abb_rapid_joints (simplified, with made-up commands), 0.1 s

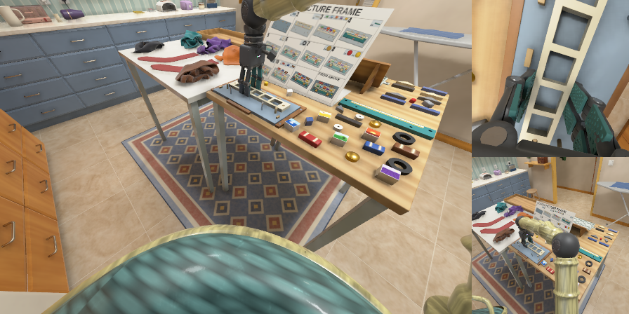R joints 136 -4 52 78 -32 -73 -10, 714 217 852, 0 0 -100, -91 42 0, 51. Torso joints 286. Base. Camera 110 30 1135, 62 25 -74, 38 -92 0
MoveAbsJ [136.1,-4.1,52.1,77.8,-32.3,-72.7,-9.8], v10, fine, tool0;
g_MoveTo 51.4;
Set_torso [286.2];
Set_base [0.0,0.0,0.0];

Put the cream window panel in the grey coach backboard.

MoveAbsJ [136.1,-4.1,52.1,77.9,-32.3,-72.6,-9.8], v10, fine, tool0;
g_MoveTo 61.5;
